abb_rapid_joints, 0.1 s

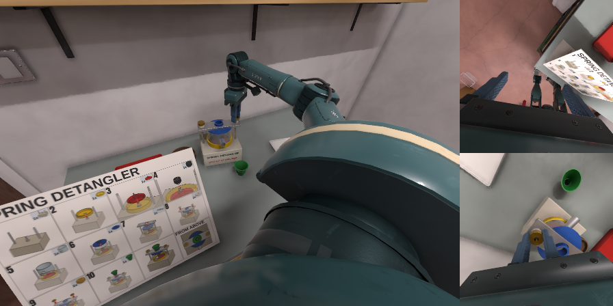R joints 69 69 -57 63 -102 98 158, 464 -578 185, 1 0 -100, -23 97 0, 25. L joints 132 42 -113 89 -60 97 -137, 464 230 390, 0 0 -100, 0 -100 0, 110. Torso joints 457. Base. Head -51 41. Camera 82 -65 552, 47 -58 -66, -78 -63 0
T_ROB_R: MoveAbsJ [68.9,69.2,-57.4,63.3,-102.4,97.6,158.1], vmax, fine, tool0;
T_ROB_R: g_MoveTo 25.2;
T_ROB_L: MoveAbsJ [132.0,41.6,-112.8,89.3,-59.7,97.4,-136.6], vmax, fine, tool0;
T_ROB_L: g_MoveTo 110.0;
Set_torso [456.5];
Set_base [0.0,0.0,0.0];
Set_head [-51.2,41.5];

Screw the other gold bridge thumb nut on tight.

T_ROB_R: MoveAbsJ [69.0,68.8,-57.4,62.5,-102.3,97.8,155.6], vmax, fine, tool0;
T_ROB_R: g_MoveTo 40.2;
T_ROB_L: MoveAbsJ [132.0,41.5,-112.8,89.3,-59.7,97.4,-136.6], vmax, fine, tool0;
Set_base [-0.2,-0.1,0.0];
Set_head [-51.0,41.4];
